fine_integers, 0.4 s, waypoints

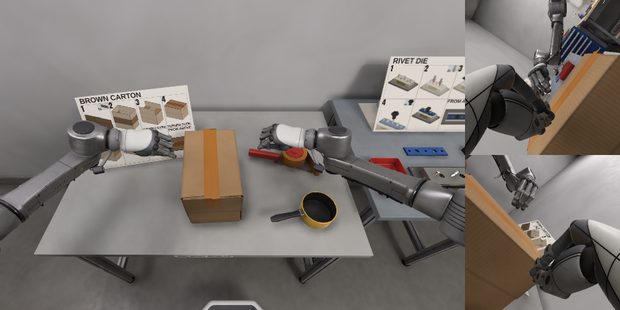R 645 -107 986, 36 52 -78, 8 81 58, 0, tips 19 52 132, 26 57 136, 6 45 130, -11 55 131. L 589 201 1014, 30 -53 -79, 13 85 -52, 0, tips 20 -56 131, 26 -61 137, 6 -48 132, -11 -55 131. Base. Head 0 52. Camera 131 0 1589, 62 0 -79, 0 -100 0
64499,-10688,98601,2620,26728,8331,0,1900,5201,13163,2577,5740,13639,560,4528,13008,-1133,5519,13116,58900,20104,101380,507,26966,-7884,0,1968,-5581,13102,2566,-6069,13713,579,-4777,13187,-1144,-5523,13135,0,0,0,-12,9023

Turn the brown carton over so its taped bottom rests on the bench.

61363,-8995,100012,-1343,26174,9225,59,2201,8204,11361,1977,3241,12339,560,4428,12909,-1134,5513,13117,57760,21513,100927,860,25970,-8604,0,2170,-7589,11996,2033,-3709,12727,565,-4742,13185,-1146,-5613,13125,18,-65,-7,-14,9023
